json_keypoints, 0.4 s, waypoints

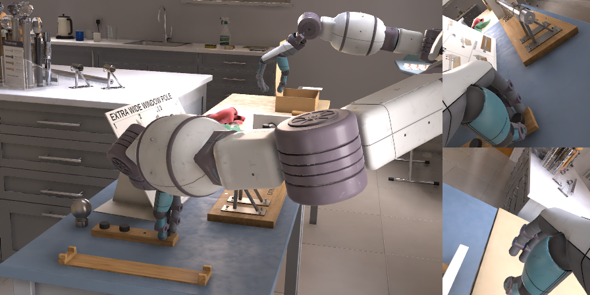R 770 -528 233, 0 0 -100, 100 0 0, 36, tips 21 29 153, 34 86 155, 9 86 155. L 696 353 26, 2 -7 -100, -20 98 -7, 16, tips 21 -39 153, 33 -75 154, 9 -77 155. Base. Camera 93 1379 533, 40 -88 -26, -91 -42 3
{"right": {"points": [770.8, -527.8, 353.0, 742.1, -528.2, 233.1, 798.5, -528.0, 232.9], "thumb": [21.5, 29.4, 153.0], "index": [34.0, 86.5, 154.8], "middle": [9.3, 85.7, 154.6]}, "left": {"points": [693.4, 360.7, 145.6, 691.9, 370.6, 24.7, 699.2, 335.2, 27.1], "thumb": [21.2, -39.4, 153.4], "index": [33.4, -75.4, 154.3], "middle": [9.3, -76.6, 154.6]}, "base": [0.0, 0.0, 0.000]}

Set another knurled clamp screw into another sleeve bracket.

{"right": {"points": [771.1, -528.0, 352.9, 742.5, -528.4, 233.0, 798.7, -528.2, 232.7], "thumb": [21.4, 29.9, 153.0], "middle": [9.3, 85.5, 154.4]}, "left": {"points": [693.4, 360.8, 165.0, 693.5, 363.2, 44.6, 697.7, 342.6, 46.0], "thumb": [22.1, -44.8, 152.4], "index": [32.9, -72.5, 153.4], "middle": [9.4, -74.7, 154.1]}, "base": [-0.1, -0.2, 0.000]}
